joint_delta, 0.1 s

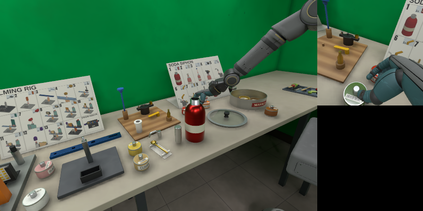R joints 21 35 26 109 -39 -7 62, 580 93 82, 14 53 -84, 97 -26 0, 16, tips 13 19 104, 13 60 106, 5 36 63. Torso joints 510. Base. Camera 140 670 415, 72 -57 -40, -64 -76 -8

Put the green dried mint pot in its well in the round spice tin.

R406536413482558457476494t500503500i500495500m500501500
